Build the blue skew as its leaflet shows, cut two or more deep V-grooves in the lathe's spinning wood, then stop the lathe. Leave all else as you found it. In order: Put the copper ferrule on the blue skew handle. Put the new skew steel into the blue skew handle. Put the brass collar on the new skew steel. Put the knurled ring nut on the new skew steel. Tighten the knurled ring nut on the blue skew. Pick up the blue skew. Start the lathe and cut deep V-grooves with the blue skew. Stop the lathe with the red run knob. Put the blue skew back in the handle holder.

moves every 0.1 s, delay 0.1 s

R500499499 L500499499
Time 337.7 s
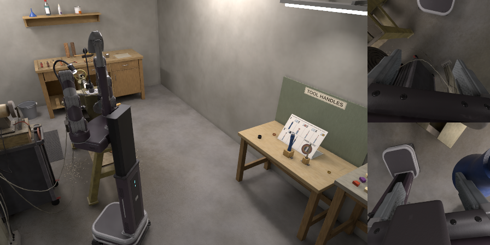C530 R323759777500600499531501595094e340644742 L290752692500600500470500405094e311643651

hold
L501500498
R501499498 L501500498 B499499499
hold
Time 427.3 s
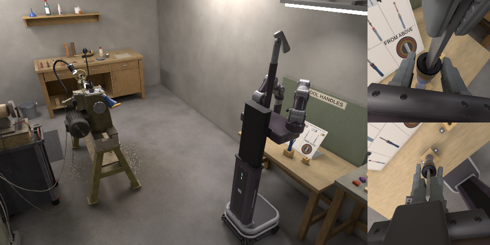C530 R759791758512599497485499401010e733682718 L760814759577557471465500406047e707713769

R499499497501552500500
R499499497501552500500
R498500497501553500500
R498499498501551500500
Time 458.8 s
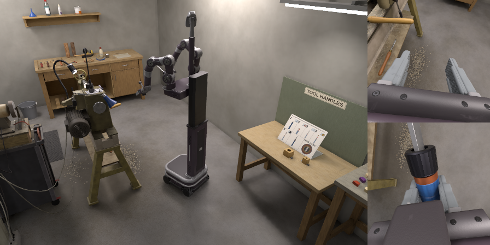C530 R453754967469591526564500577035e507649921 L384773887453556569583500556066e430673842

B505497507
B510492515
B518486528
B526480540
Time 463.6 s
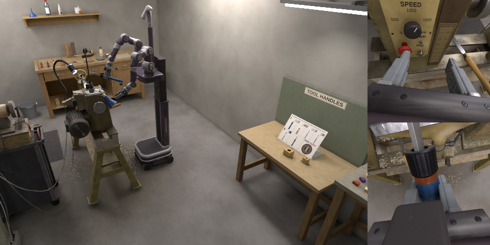C530 R278754956464591481452500588035e338649988 L327772862419556481477500597066e385674887

L498516484
L498521478500499500500
L498524476
L498524477
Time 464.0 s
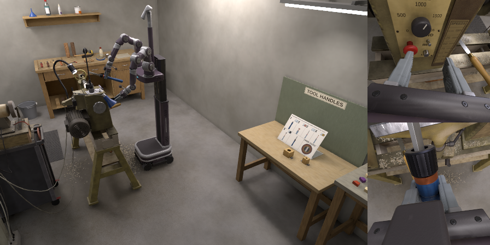C530 R277754956464591480452500588035e338649988 L325779855419556481477500597055e383680882

L499518482499499500500
L500511489
L501504495
hold
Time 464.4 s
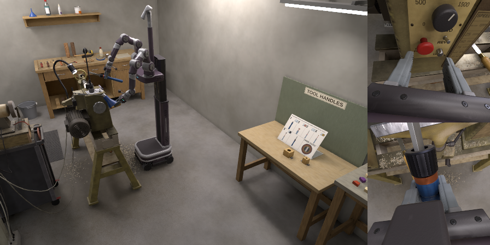C530 R277754955464591481452500588035e338649989 L324787847419556481477500597055e382689876

hold
hold
L494501499
L488503496
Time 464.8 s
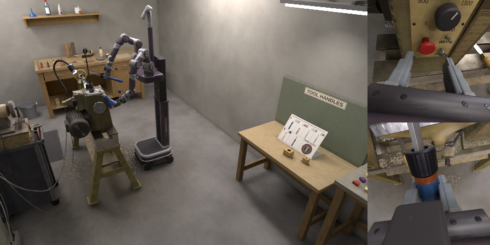C530 R278754956464591481452500588035e338649989 L324788847419556480476500597055e382689876

L482504494500499499500
L480504493
L484503495
L492502498
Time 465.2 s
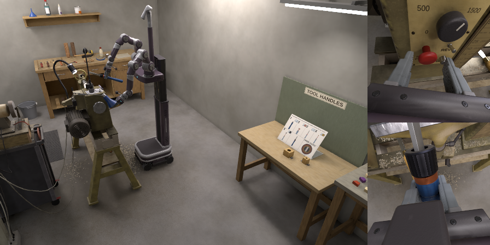C530 R277754955464591481452500588035e338649988 L317790844420556480476500597055e377692876

L498500499
hold
hold
L501499501500500500460
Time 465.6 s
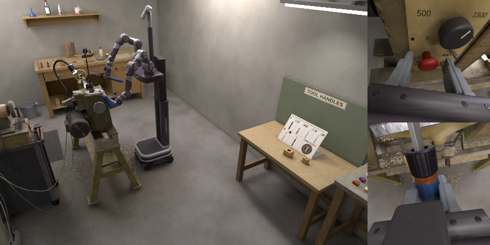C530 R277754955464591481452500588035e339649989 L315790843420556480476500597055e376693875

L500499501500500500460
L501499501500500500460
L501499502500500500490
L501499502500500500490
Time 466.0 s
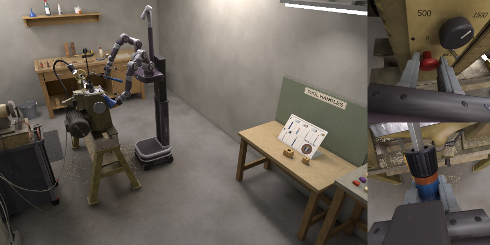C530 R278754955464591481452500588035e338649988 L315790843420556480475500597034e376693875

L501499502500500500490
hold
L503499503
L505499504
L508498505
L510498507
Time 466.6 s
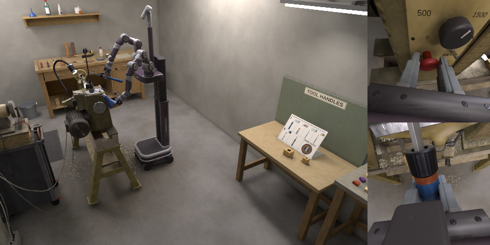C530 R277754955464591481452500588035e338649989 L315790843420556480476500597033e376693875

L511498507
L509498506
hold
L506499505500500500521
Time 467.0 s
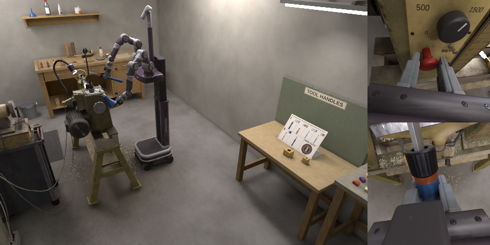C530 R277754955464591481452500588035e339649989 L317790844420556480476501597033e377693876

L505499504
L503499503
R503498502500500498500
R503500500500500496500e493498497 L499499500e498501501
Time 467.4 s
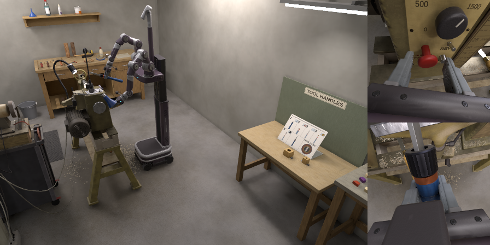C530 R278754956464591480452500588035e339649989 L318790845420556480476501597054e378693876

R505500499500499493500e496498498 L503498501e500496498
R509500499500499489500 L508495505501500500491
R514499499500499487500 L512489511
R515498500500499487500 L513482518500501501481
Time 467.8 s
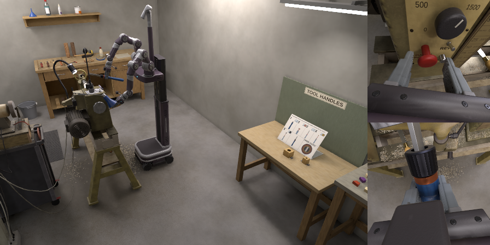C530 R280755955475595481452505587035e336649988 L319790846420556480476500597054e378691875

R515498500500498486500 L509478525499503502500
R514499500500498486500 L501475530499505504490
R512499500500499486500 L489473535500507505500
R512499499500499486500 L481472539500509506490
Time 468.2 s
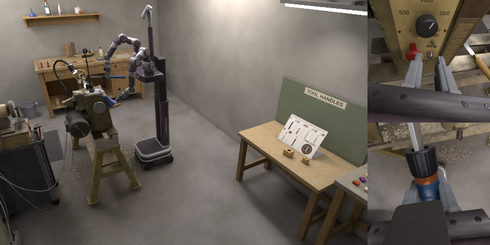C530 R286755955497598482452514586035e332650987 L322781855418554482479500598025e381683880

R513499499500499486500 L477471541500509506500
R513499500500499487500 L476471541500509506493e498487528
R512501500500499488500 L475470542500509506500e500488528
R509504500500499490500e492505497 L475470542499510507500e498488525
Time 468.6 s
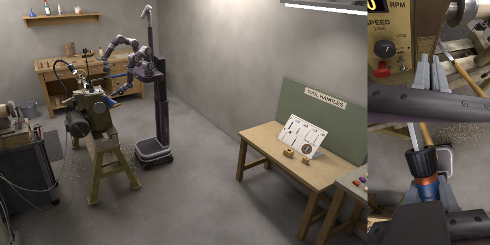C530 R291755954518597482455524586035e327652985 L313770871412548492491499600007e379676890

R504508499500500494500e493506498 L474472541500510506500e493488520
R500511498500500497500 L472475540500509504493
R498511498 L469477539500508503500
R499509499 L468478537500508502500
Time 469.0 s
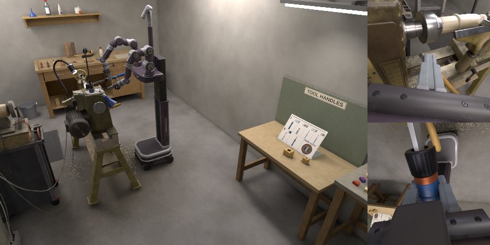C530 R293759953529594483457528586035e322656983 L301758888409541503503500600000e377671900

R500507500 L471482532501507501500
R501506500 L476484527501506501500
R501505500 L483488520500505501500
R501504500 L490492512
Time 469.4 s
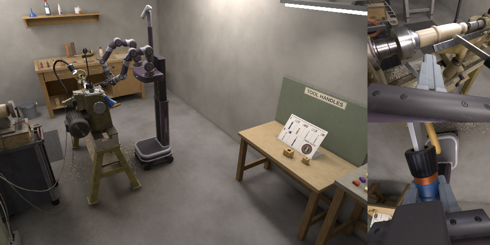C530 R292763953529594483457528586035e320659982 L289751901409540512513500599000e373668906

R501502500 L495496506
R502501501
hold
Re492497497
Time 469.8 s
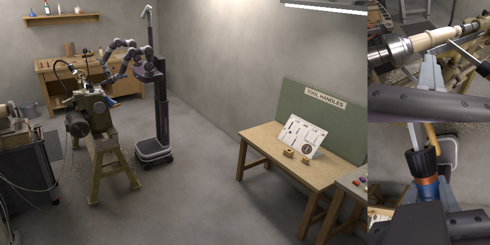C530 R292765953527595482456529585035e319660982 L285749904409539513515500599000e372667908

hold
hold
hold
hold
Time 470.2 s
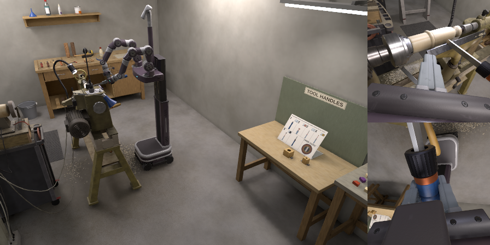C530 R292765953528594483456529585035e318659982 L285749904409539514515500599000e372667908

L502499500
L503499499
hold
hold
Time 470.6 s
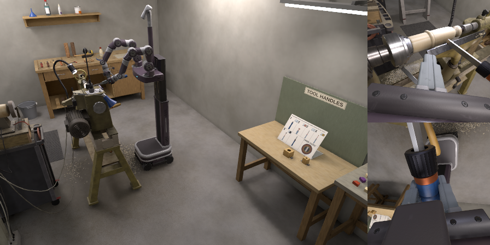C530 R292765953528594483456529585035e318659982 L285749904409539514515500599000e372667907

L501499501
hold
hold
hold
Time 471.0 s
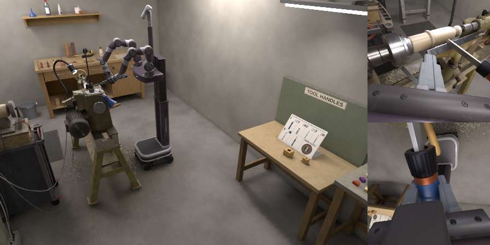C530 R292765953528594483456529585035e318659982 L286749904409539514515500599000e372667907

hold
hold
hold
hold
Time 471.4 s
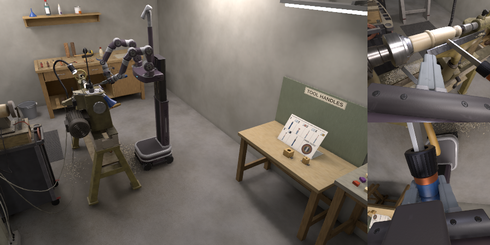C530 R292765953528594483456529585035e318659982 L286749904409539514515500599000e372667907

hold
hold
R501499500
R500499499
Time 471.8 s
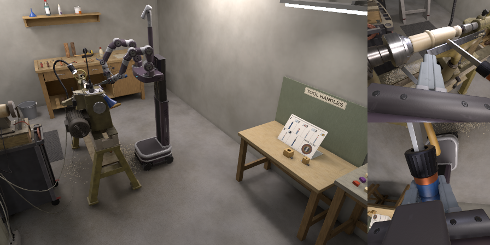C530 R292765953528594483456529585035e318659982 L286749904409539514515500599000e372667907

R498499498
R497499498
R497500498
R497499498
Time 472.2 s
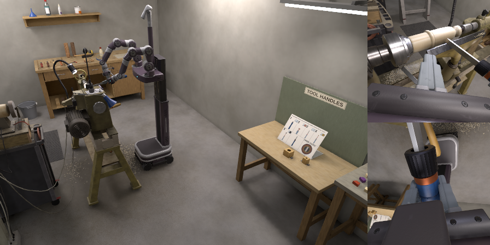C530 R291766952528594483457528585035e318660981 L286749904409539514515500599000e372667907

R498499498
R498499499
R499499500
hold
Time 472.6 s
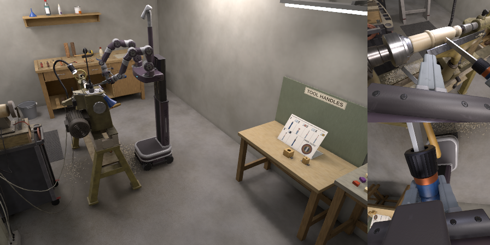C530 R289766951528594483457528585035e316661981 L286749904409539514515500599000e372667907

R500498500
hold
hold
R500499499
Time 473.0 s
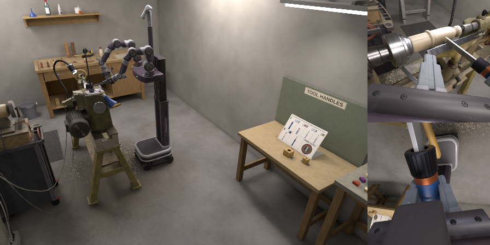C530 R289766951528594483457528585035e316661981 L286749904409539514515500599000e372667907

hold
hold
R501498500
hold
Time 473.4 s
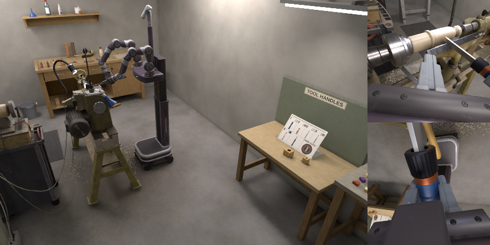C530 R289766951528594483457528585035e316662980 L285749904409539514515500599000e372667907

R500498500
hold
hold
R500499500
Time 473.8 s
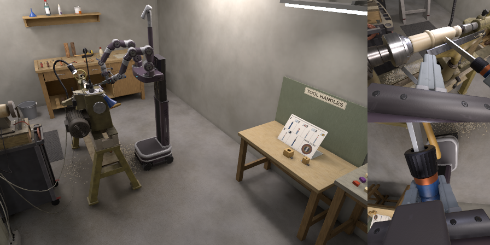C530 R288766951528594483457529585035e316662980 L286749904409539514515500599000e372667907

hold
hold
hold
hold
